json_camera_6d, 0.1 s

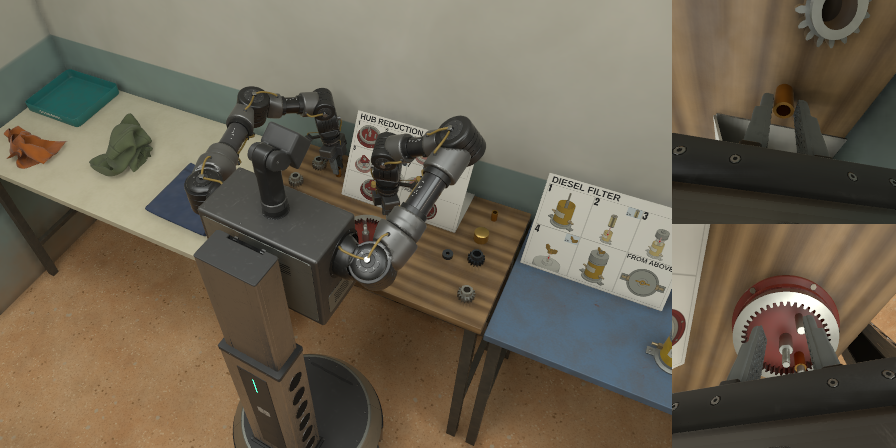R 160 -21 1918, 6 66 75, 20 73 -66, 41. L 7 -200 2218, 18 70 69, 46 -68 57, 24. Base. Camera 1565, -6 -66 -75
{"right": {"position": [0.160, -0.021, 1.918], "rotation": [0.977, -0.192, 0.087, 0.202, 0.727, -0.656], "gripper": 0.041}, "left": {"position": [0.007, -0.200, 2.218], "rotation": [-0.868, -0.216, 0.447, 0.461, -0.683, 0.567], "gripper": 0.024}, "base": [0.000, 0.000, 0.000]}

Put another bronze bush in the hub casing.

{"right": {"position": [0.221, -0.029, 1.922], "rotation": [0.977, -0.194, 0.084, 0.201, 0.727, -0.656], "gripper": 0.041}, "left": {"position": [0.007, -0.200, 2.217], "rotation": [-0.868, -0.215, 0.447, 0.461, -0.682, 0.568], "gripper": 0.000}, "base": [0.000, 0.000, 0.000]}
